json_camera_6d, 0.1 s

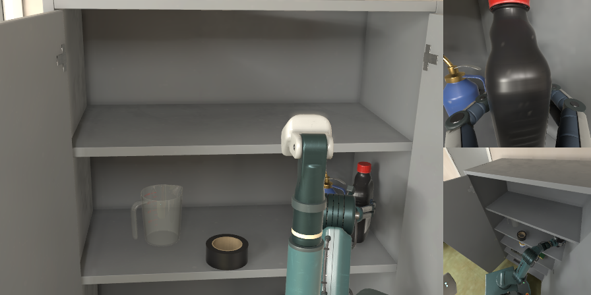R 402 160 1681, 54 -26 80, 84 19 -51, 51, tips 0 -35 122, 10 30 123, -10 30 123. Camera 786, 2 -95 -32
{"arm": {"position": [0.402, 0.160, 1.681], "rotation": [0.016, -0.948, -0.319, 0.839, 0.186, -0.511], "gripper": 0.051, "thumb": [0.000, -0.035, 0.122], "index": [0.010, 0.030, 0.123], "middle": [-0.010, 0.030, 0.123]}}

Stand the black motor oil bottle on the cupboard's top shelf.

{"arm": {"position": [0.401, 0.152, 1.679], "rotation": [0.016, -0.947, -0.319, 0.839, 0.186, -0.511], "gripper": 0.036, "thumb": [0.000, -0.009, 0.115], "index": [0.010, 0.008, 0.117], "middle": [-0.010, 0.008, 0.117]}}
